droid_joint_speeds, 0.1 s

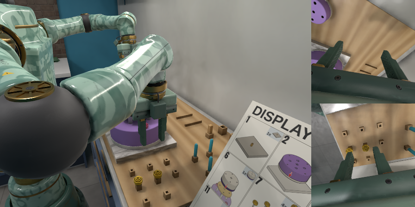R joints 80 68 -74 125 -133 116 101, 387 -298 139, -1 0 -100, 99 10 -1, 41. L joints 106 52 -95 113 -110 96 -38, 451 194 193, 5 -18 -98, 94 34 -1, 80. Torso joints 341. Base. Camera 256 -721 431, 29 87 -40, 95 -32 -1

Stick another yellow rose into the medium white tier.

[-0.43, 0.11, -0.08, -0.19, -0.08, -0.55, -0.01, 0.63, 0.00, 0.00, 0.00, 0.00, 0.00, 0.00, 0.00, 0.27, 0.000, 0.000, 0.000, 0.00]
